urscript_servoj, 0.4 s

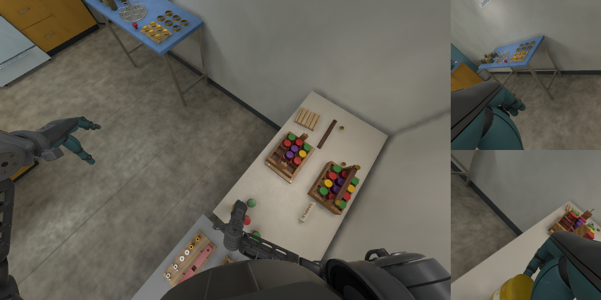R joints -25 15 -55 101 -51 -80 101, 181 -64 909, 0 0 -100, 82 -57 0, 24, tips 15 18 125, 15 70 125, 7 43 68, -10 40 60. L joints 8 62 8 130 56 -89 31, 460 363 1350, 0 0 -100, -100 0 0, 96, tips 15 12 123, 21 -106 124, 4 -106 125, -13 -107 122. Torso joints 644. Base. Camera 213 -9 1781, 33 -6 -94, -18 -98 0
servoj([-0.4407, 0.2552, -0.9602, 1.7702, -0.8843, -1.3996, 1.7699]) # right
rq_move(191) # right
set_thumb([0.015, 0.018, 0.125]) # right
set_index([0.015, 0.070, 0.125]) # right
set_middle([0.007, 0.043, 0.068]) # right
set_ring([-0.010, 0.040, 0.060]) # right
servoj([0.1425, 1.0738, 0.1459, 2.2667, 0.9836, -1.5581, 0.5359]) # left
rq_move(0) # left
set_thumb([0.015, 0.012, 0.123]) # left
set_index([0.021, -0.106, 0.124]) # left
set_middle([0.004, -0.106, 0.125]) # left
set_ring([-0.013, -0.107, 0.122]) # left
set_torso([0.644])
set_base([0.000, 0.000, 0.0000])

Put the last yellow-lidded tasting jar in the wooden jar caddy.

servoj([-0.4585, 0.4102, -0.9016, 2.0942, -0.7735, -1.4610, 1.5428]) # right
rq_move(230) # right
set_thumb([0.017, 0.045, 0.117]) # right
set_index([0.019, 0.043, 0.116]) # right
set_middle([0.007, 0.043, 0.065]) # right
set_ring([-0.010, 0.041, 0.058]) # right
servoj([0.1440, 1.0744, 0.1450, 2.2665, 0.9837, -1.5585, 0.5363]) # left
set_base([0.000, 0.000, -0.0001])
